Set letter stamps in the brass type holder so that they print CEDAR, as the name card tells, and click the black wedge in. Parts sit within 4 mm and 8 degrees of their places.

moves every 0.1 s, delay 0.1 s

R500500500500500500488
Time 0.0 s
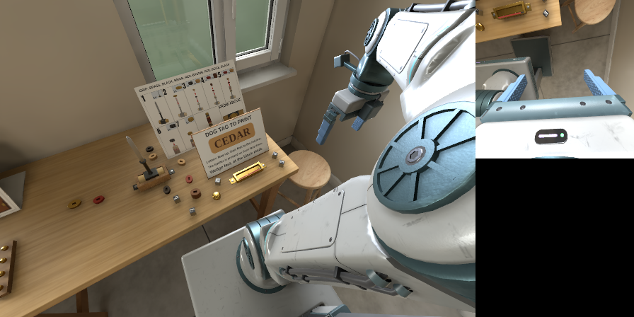C551 R566589343500600500591500542110e533518262

R498496504499497500500
R496489510498493501486
R489487523496487502500
R481490535494481503485
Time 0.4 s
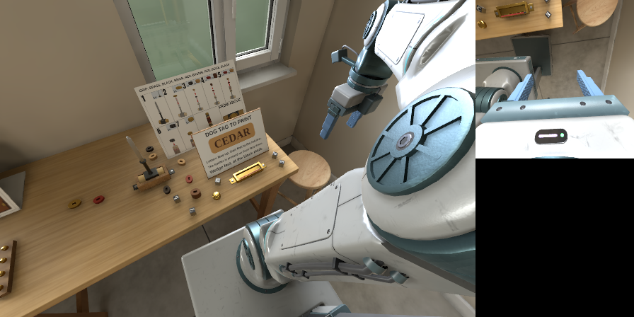C551 R564586347499600497586502551083e532517267

R472496545494475502500
R466501550498471502486
R461506550502468502500
R458510550506467501491
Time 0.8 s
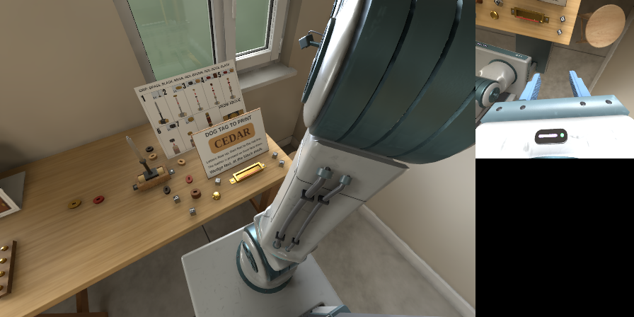C551 R551586366498600492560507579054e524516287

R456512549506467500500
R456512548505468500500
R456514547503467500500
R456515547502467501500
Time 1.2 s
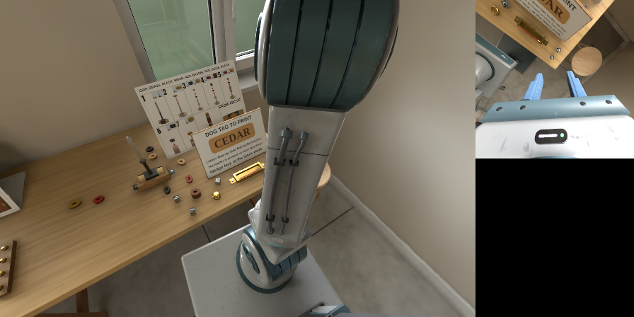C551 R533591385500600498518502598045e515518301

R457518546502467501500
R458522545502468501500
R462523541501470500500
R467522536501474500500
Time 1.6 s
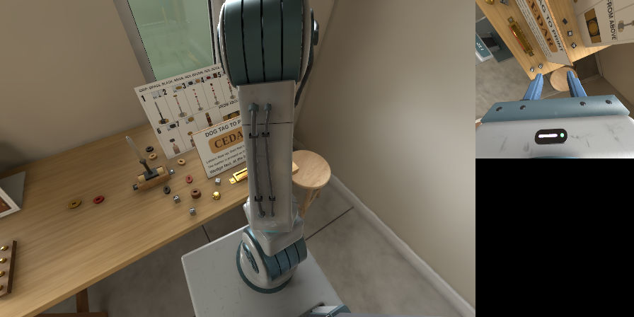C551 R516600403500600499473501596045e507524318

R475519527501479500500
R483515518501484500500
R490509510501490500500
hold
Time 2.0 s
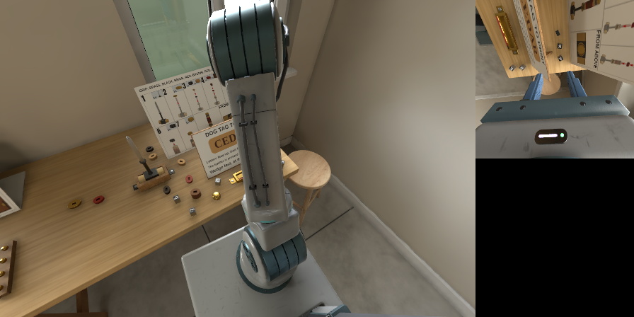C551 R508606412500600499451501587045e504528326

hold
hold
R500500500500502500500
R497498502499509500500
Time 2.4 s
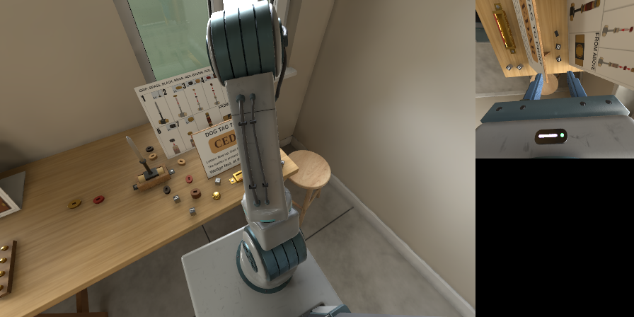C551 R508606412500600500451500587045e503528326

R494496504497518499500
R489500507495528497500e483514516
R485507509493534495500
R483517510492537494500
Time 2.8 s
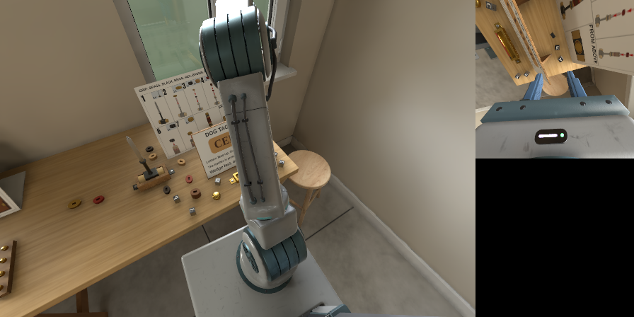C551 R504606415503600493484507598045e498533332

R486525510492538494500
R489534509493538493500
R491539507493538492500
R493541503494538491500e481531524
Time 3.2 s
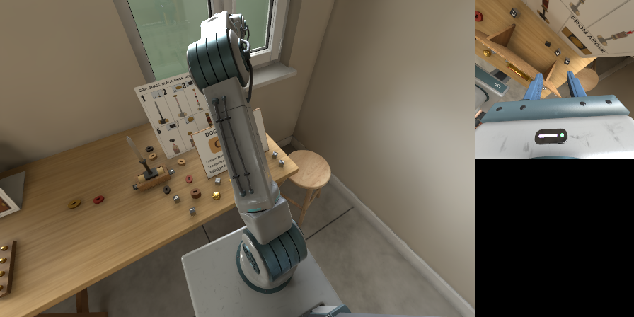C551 R499619418505598480538517591045e491545343

R497540502495538490500
R500539499495537488500
R504537498496536487500
R507538495497535487500
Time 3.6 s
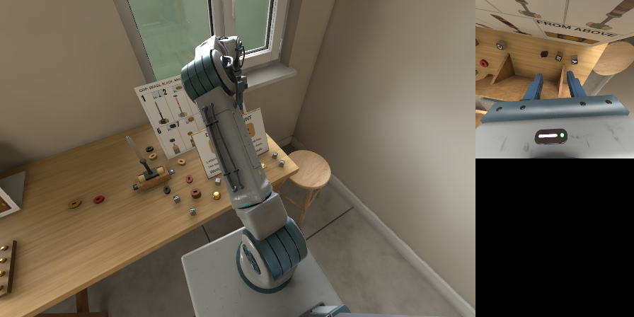C551 R499635418508595469580512558045e484557351

R507537493497533487500
R505532494498524490500e489521508
R503524496500514494500e491514504
R502513497501506497500
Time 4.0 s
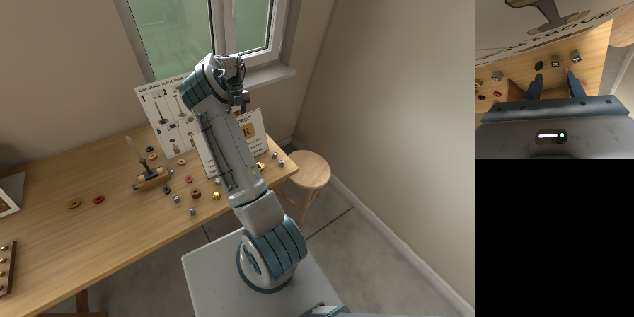C551 R501648415509593464596501526045e481565354

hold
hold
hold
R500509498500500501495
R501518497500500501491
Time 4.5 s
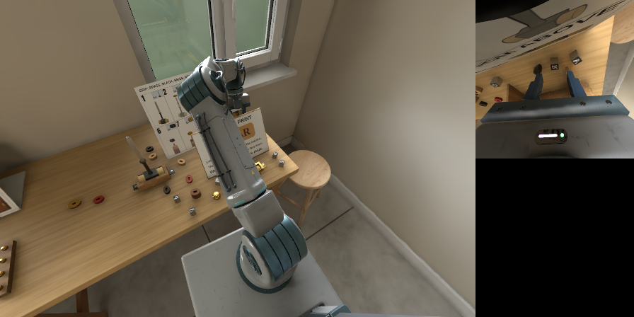C551 R501650415509593464597500525040e480566355

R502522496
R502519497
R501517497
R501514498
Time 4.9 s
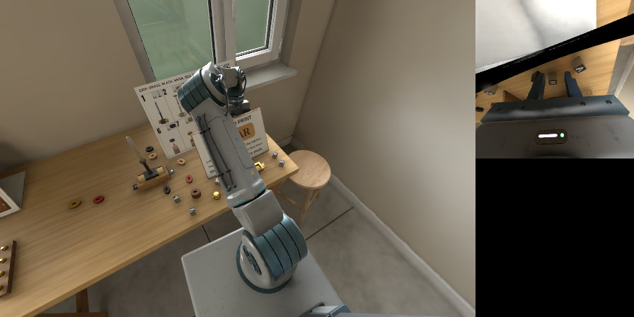C551 R502659414509593464597500525036e480569356

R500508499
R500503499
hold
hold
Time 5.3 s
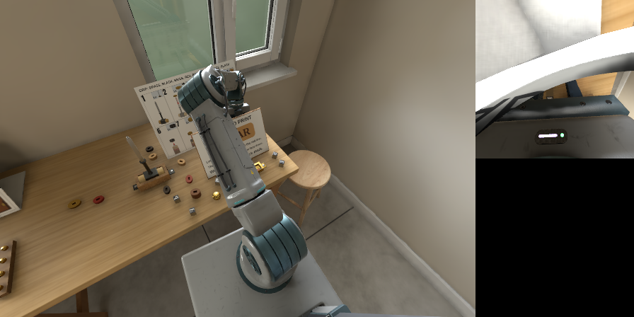C551 R502661413509593464597500525036e479569356

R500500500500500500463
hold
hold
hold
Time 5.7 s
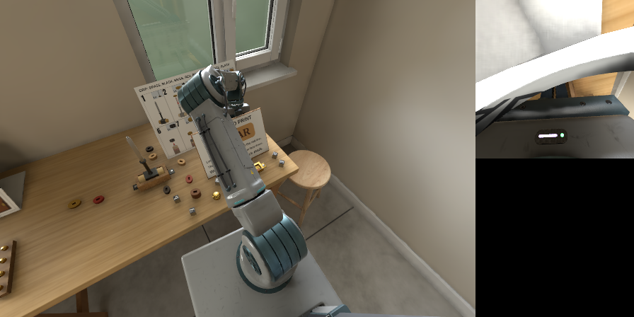C551 R502661413509593464597500525000e479569356

hold
hold
R500493501500500500516
R500486503500500500534
R500481503
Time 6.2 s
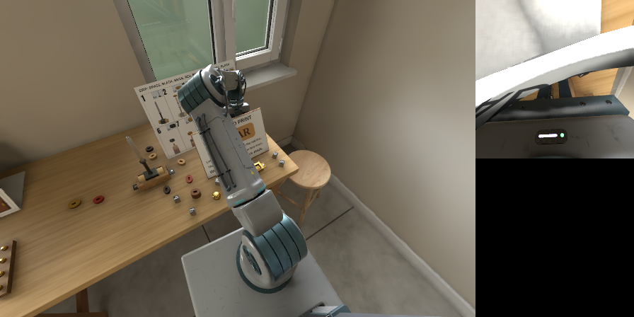C551 R502658414509593464597500525034e480568356

R500482503500500500512
R499484503
R499487503e499499499
R499492502
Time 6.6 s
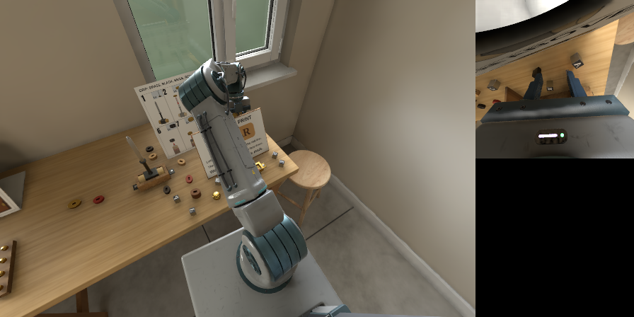C551 R502652415509593464597500525046e480566355

hold
hold
hold
R498495494497500502500
R496489487494500504500
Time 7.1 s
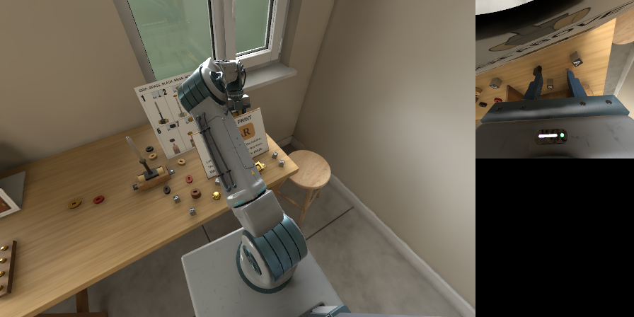C551 R502651415509593464597500525046e480566355

R495488476491500504500
R496492468490500502500
R500499466491502497500
R504503470493504493500
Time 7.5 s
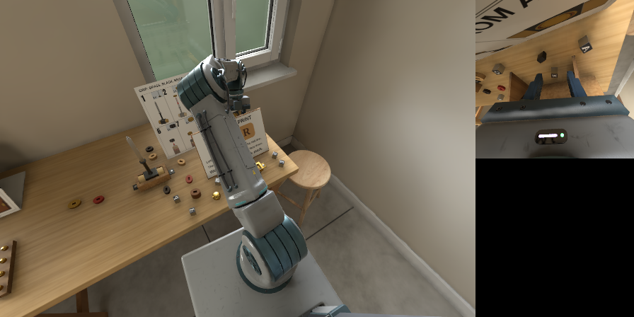C551 R500647405505588453597507524046e480562352

R505508479496504493500
R504511487498503495500
R502508494
hold
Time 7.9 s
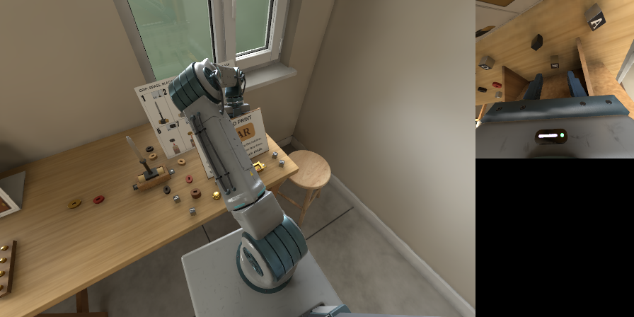C551 R502651397510585448598500519046e477562350

R500500500
hold
R500500500499500500497
R499501503496498499500
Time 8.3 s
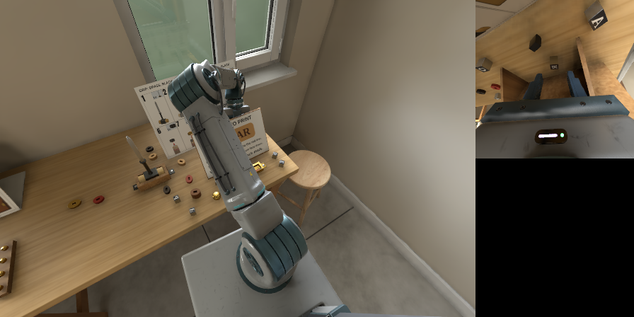C551 R502651397510585448598500519043e477562350

R498502505492496498497
R498503507491495498500
R498502506491496498500
R499501503
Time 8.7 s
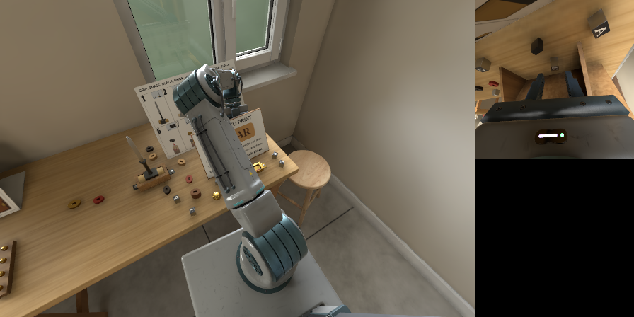C551 R501652399516578439597500525040e477570355

hold
R500500500500500500500
R500500500
R500501500500500500496
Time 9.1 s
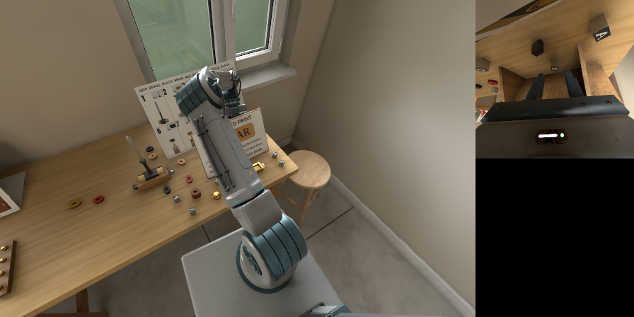C551 R501652399516577438597500525040e478571356

R501506495e495502498
R502513491500500500496
R502516490
R503514491
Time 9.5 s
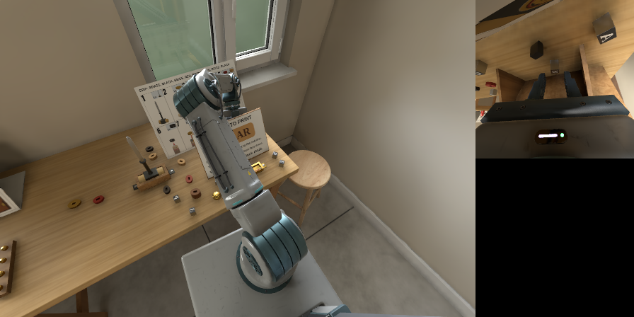C551 R501656396516577438597500525034e476572355

R503512492
R502510493
R501506495
R500502498500499500497
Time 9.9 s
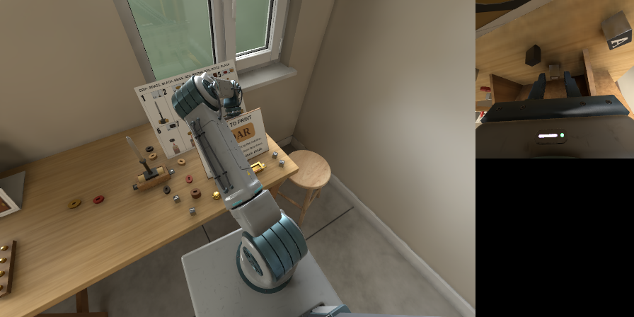C551 R502660394516577438597500525034e475572355

R500500500
R500500500500500500500
hold
R500500500500500500469
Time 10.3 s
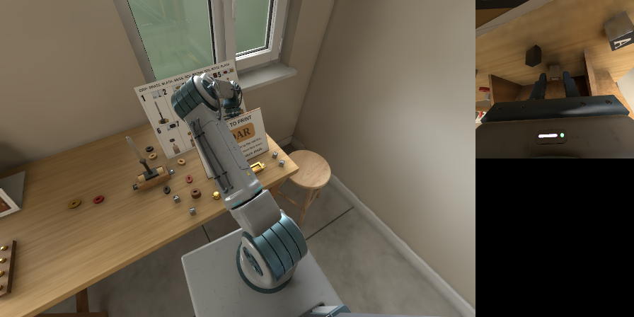C551 R502660394516577438597500525031e475572355

hold
hold
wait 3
R498488504
R496476508
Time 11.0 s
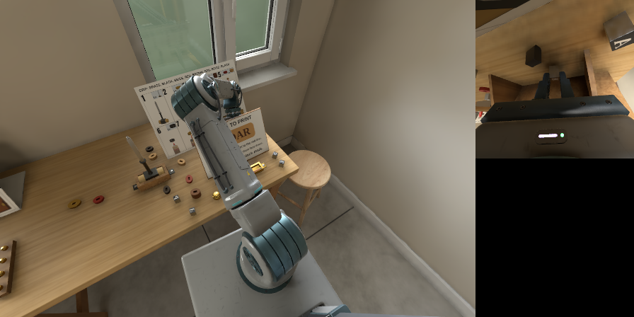C551 R502660394517577438597500526018e475572355

R493464513
R491458515500501500500
R490453518502503499500e505491499
R489451519504505498500
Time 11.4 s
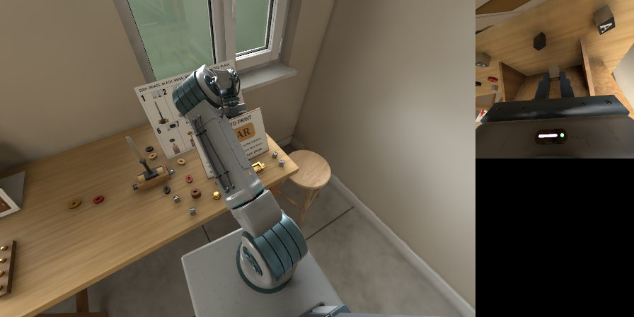C551 R499645399516577438597500525018e478567354

R486451521509508500500
R486452521514512502500
R491454514521518505500
R496457505526523507500
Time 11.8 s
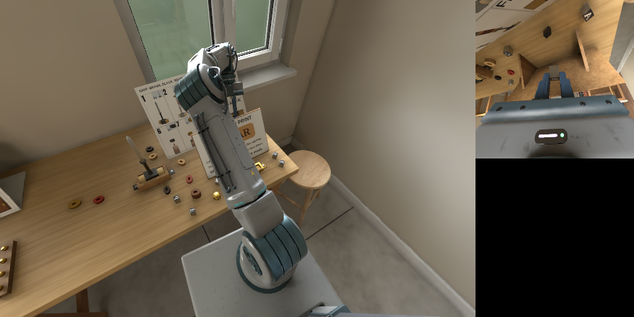C551 R494626408508586449599497511018e481558349

R509459488526526507500e506440444
R523462474522528505500
R535467463513530506500
R539472459503531508500
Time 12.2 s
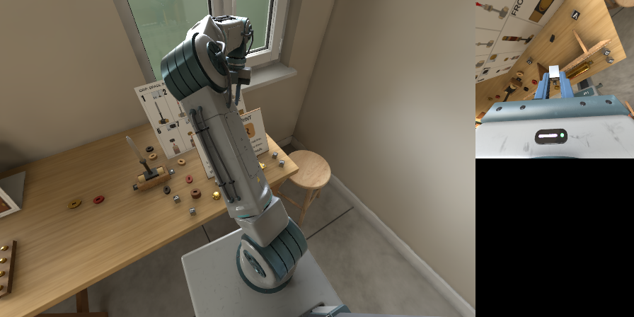C551 R499609402487597482596508474018e486534326

R537483461492532511500
R530495464484531513500e520493500
R519515465479528514500e510505516
R508534464478523513500
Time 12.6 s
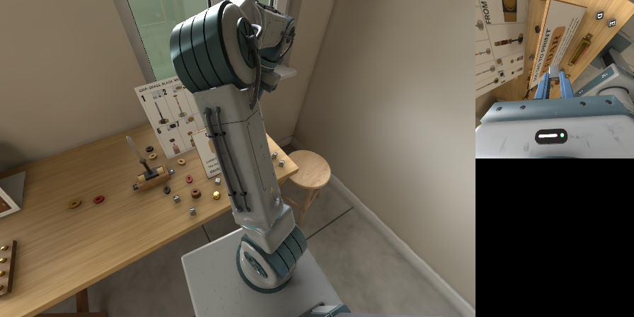C551 R512604386464591481574515434018e495529322

R497549463480517510500
R490557464485512507500
R485561465490508504500e488515518
R483561466493506502500e485517518
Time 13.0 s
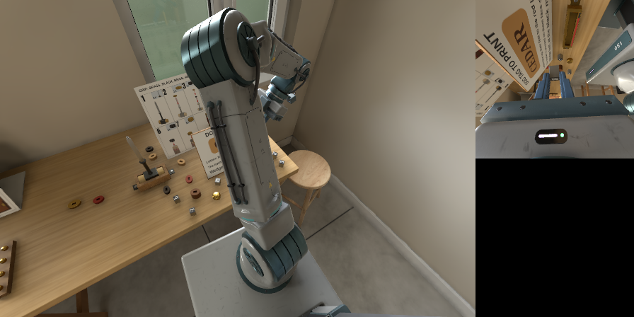C551 R511624371447579470555505416018e493534331

R483556469495504500500e484518517
R485550473497502500500e487517515
R488538480499501500500e490514512
R492526487
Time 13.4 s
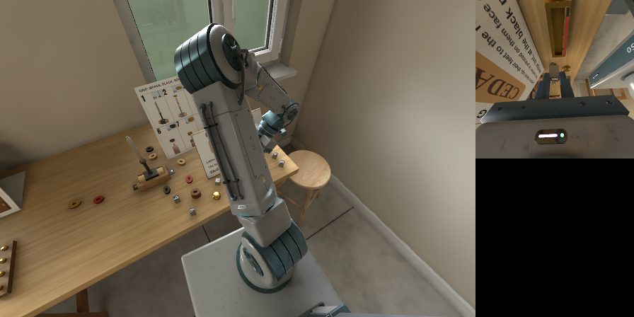C551 R504646359444576468550500414018e488541337

R496512494
R499504498
hold
hold
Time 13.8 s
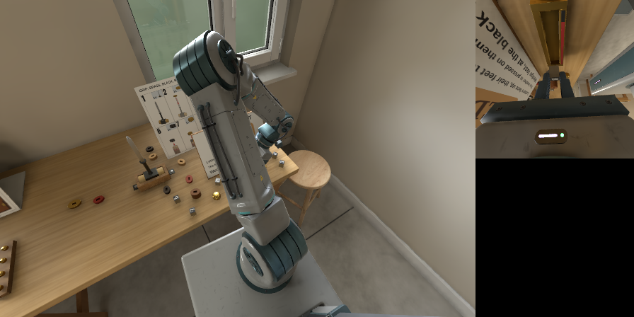C551 R503651357444577468550500413018e487542338

R503501501
R505503502500501500500
R507504502
R506504502
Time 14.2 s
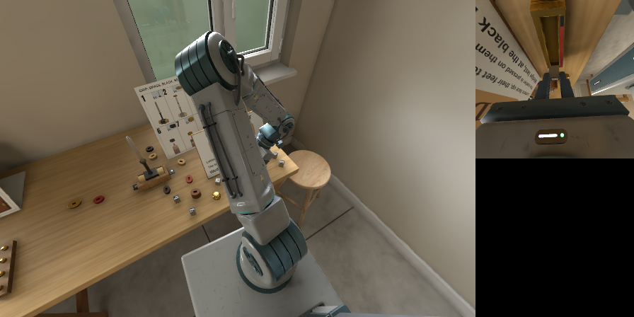C551 R504652357444577469549500413018e488543340

R505505502
R504507502500501500500
R502509500
R499510499
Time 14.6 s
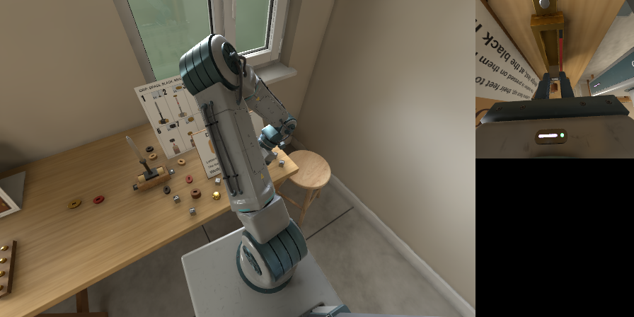C551 R506655358444577469549500413018e489546343

R498510499
R498508499
R499504499
hold
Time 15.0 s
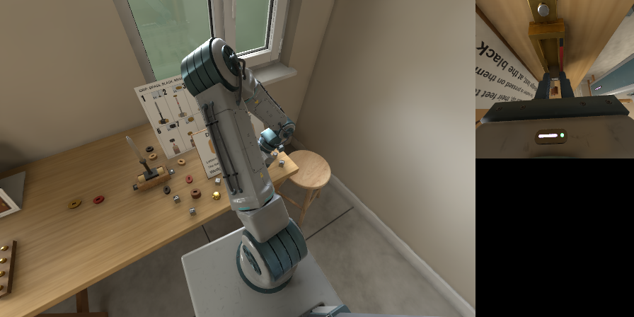C551 R505658357443576469548500413018e488547344

hold
R499502499500500499516
hold
hold
hold
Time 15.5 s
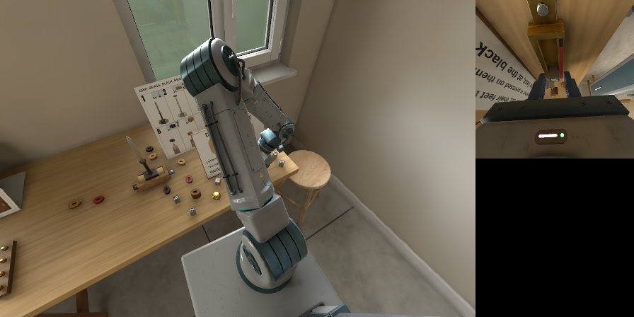C551 R505658357444577469549500413034e488547344

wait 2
R501499501500499500500
R501498501500499500466
R501498501500499500500
hold
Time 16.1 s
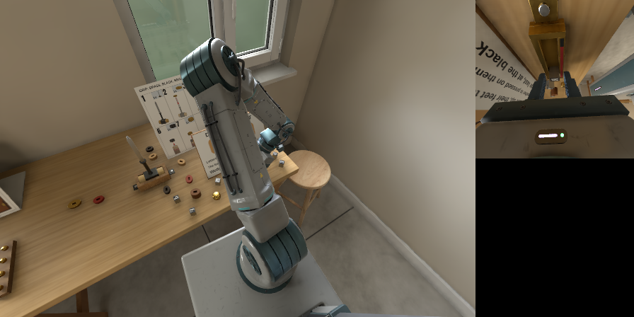C551 R505658357444577468549500413018e488547344

hold
hold
R497499499
R495499497
R494499496
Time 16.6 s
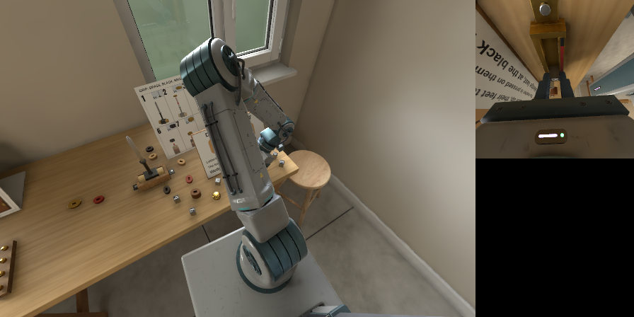C551 R505658357445577468550500413018e487547343

R494499496
R494500497e495501498
R495501498
hold
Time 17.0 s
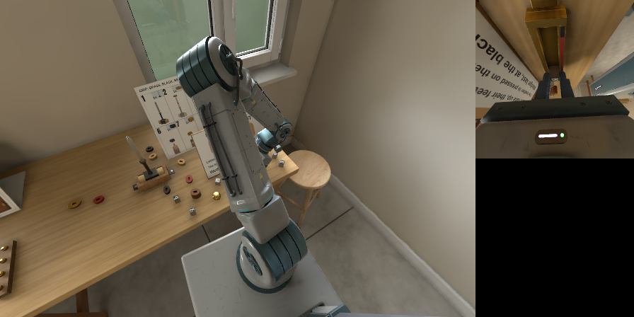C551 R502658356445577468550500413018e486547342

R499501499500500501516
hold
R500500500
hold
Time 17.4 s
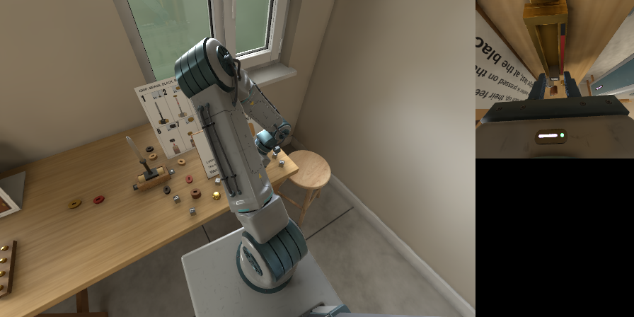C551 R502658355444577468550500413034e486547342

hold
hold
R501490501501499500500
R502478503502496501504
R505465512507488503500
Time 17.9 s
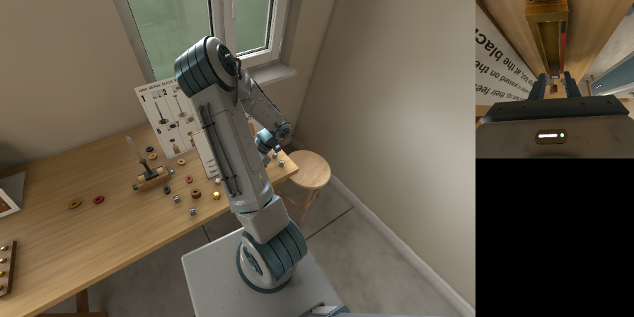C551 R502654356444577468551502414038e487544340

R507458522511479505500e511480480
R508452531515471506500e511482482
R507451536515467506504
R505452539515466506500
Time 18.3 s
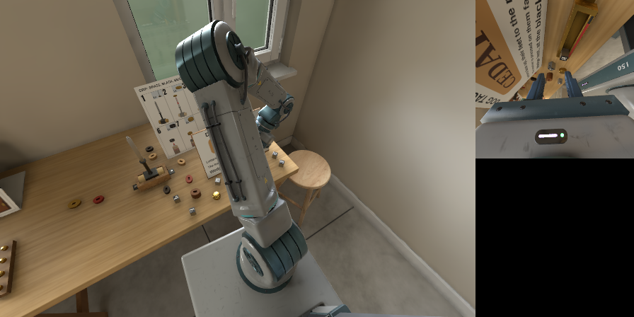C551 R505635368451579463578520440042e492536332

R503454542515465505500
R501455544514465504500
R499458548514465503504e502507511
R497465553513465500500
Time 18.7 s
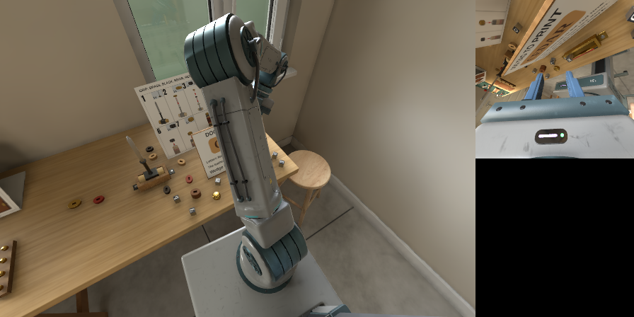C551 R506617385466585459594533489046e494535333

R495474558513466495500
R496491560513467489500
R498510559512468485500
R504532552509469483500
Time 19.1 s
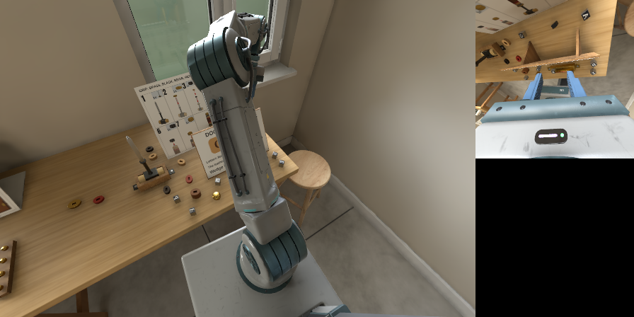C551 R505612409495594465591519538046e491545343

R510548541505470483500e477539525
R514559527501473485500
R514563514499478488500
R513560504498484492500
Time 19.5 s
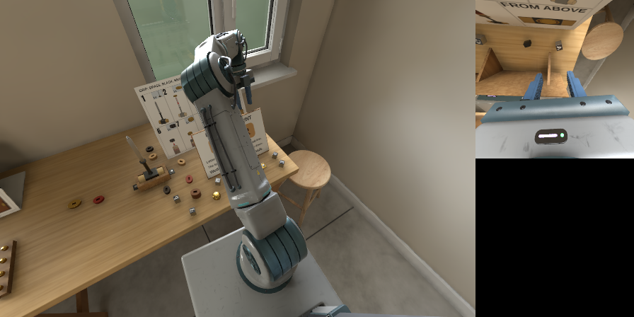C551 R510633421526592472572500569046e484559352

R511553497498488496500
R507540495498493499500
R504527495499496500500e494508502
R502513497e495505500
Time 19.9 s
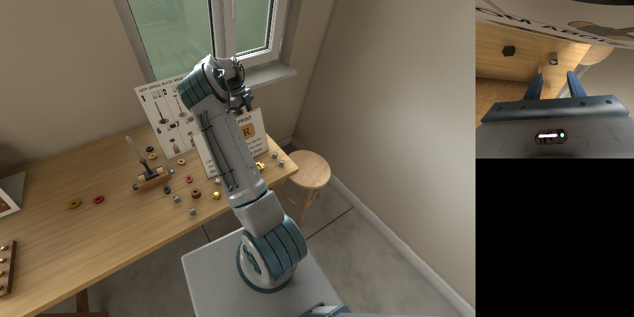C551 R513650419533591473564500577046e481565354

R500505498
hold
hold
R501508500500500500492
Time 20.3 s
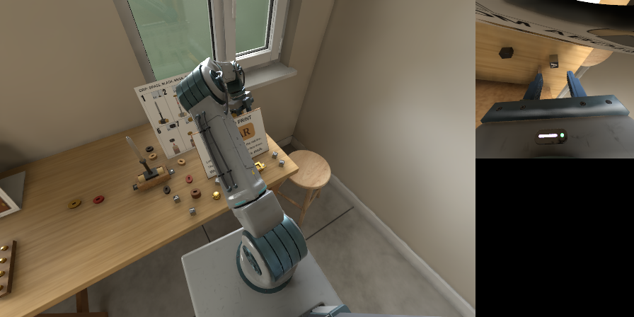C551 R513651419533591473563500578046e480565354

R502516499500500500489
R503519498
R503516497
R503514497
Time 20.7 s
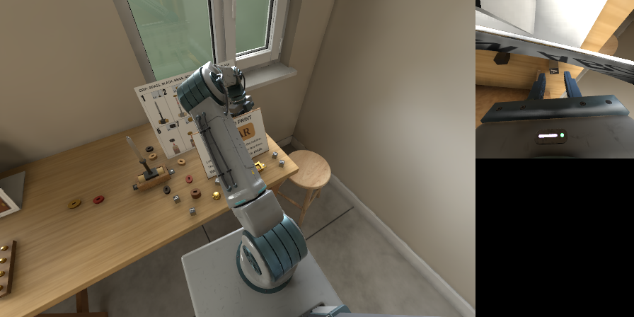C551 R514657418533591473563500578035e480567355

R503512498
R502507499
R501502499500500500497
R500500499500500500497
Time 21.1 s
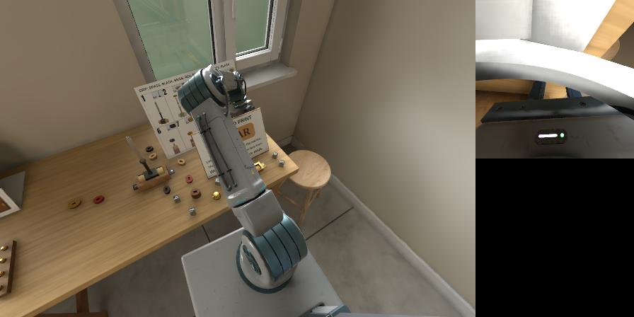C551 R515661418533591473563500578032e480568356

R500500500500500500468
hold
hold
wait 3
R498489504
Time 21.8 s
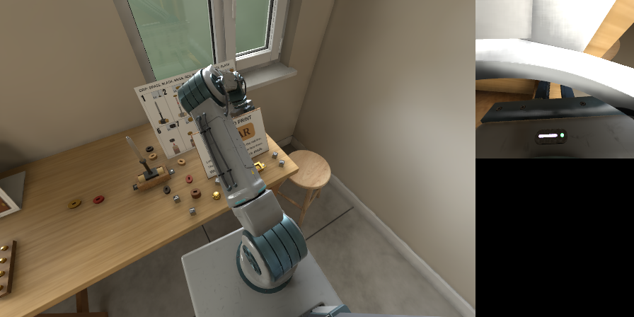C551 R515661418533591473563500578018e480568356

R495476507
R492461509500498501500
R489452507499496501500e502485492
R485442504499492502500e501479488
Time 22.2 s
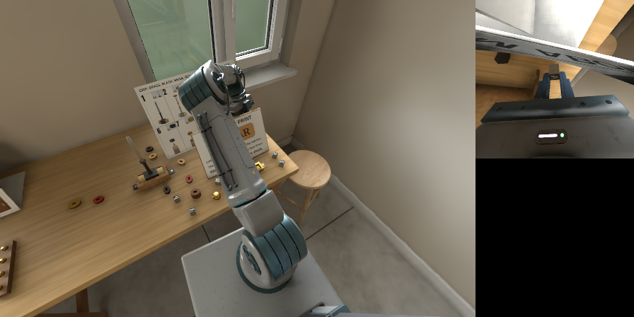C551 R512650420532591474562501579018e481564354

R482437499498489504500e502474483
R483434491498484505500
R484436483499480506500
R487444469500476506500
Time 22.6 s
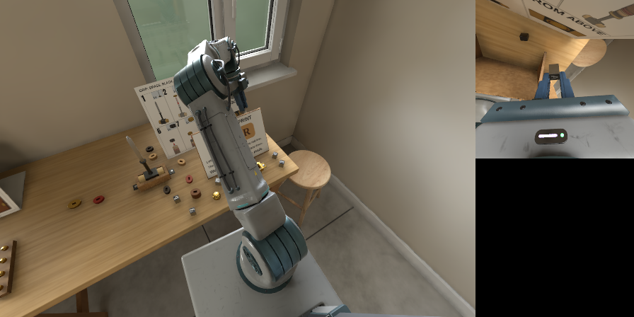C551 R506624419532592478546505589018e482550343

R492454456501473506500
R498473443501472504500
R503490437502473502500
R506510436503475500500
